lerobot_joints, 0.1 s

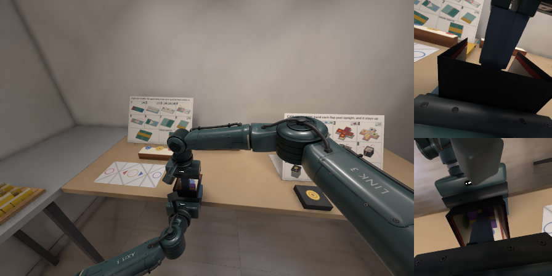R joints 96 1 -106 73 99 -77 -100, 482 49 855, 2 -1 -100, 17 98 -1, 0. L joints 28 26 -69 106 -45 -59 -96, 515 40 816, 98 -17 -14, -16 -99 2, 84. Torso joints 325. Base. Camera 119 -6 1278, 86 -6 -50, -6 -100 0
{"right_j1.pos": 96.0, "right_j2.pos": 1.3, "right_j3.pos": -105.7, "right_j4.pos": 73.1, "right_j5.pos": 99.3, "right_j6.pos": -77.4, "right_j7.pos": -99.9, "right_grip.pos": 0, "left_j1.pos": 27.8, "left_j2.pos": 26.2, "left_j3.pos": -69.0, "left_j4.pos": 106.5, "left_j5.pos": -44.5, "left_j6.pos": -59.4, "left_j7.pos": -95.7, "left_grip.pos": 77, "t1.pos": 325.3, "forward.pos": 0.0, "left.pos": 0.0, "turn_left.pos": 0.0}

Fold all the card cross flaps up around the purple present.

{"right_j1.pos": 96.1, "right_j2.pos": 1.9, "right_j3.pos": -105.8, "right_j4.pos": 78.2, "right_j5.pos": 98.6, "right_j6.pos": -76.9, "right_j7.pos": -95.5, "right_grip.pos": 2, "left_j1.pos": 25.5, "left_j2.pos": 27.8, "left_j3.pos": -69.7, "left_j4.pos": 110.3, "left_j5.pos": -45.5, "left_j6.pos": -61.4, "left_j7.pos": -96.3, "left_grip.pos": 69, "t1.pos": 325.1, "forward.pos": 0.2, "left.pos": 0.2, "turn_left.pos": 0.0}
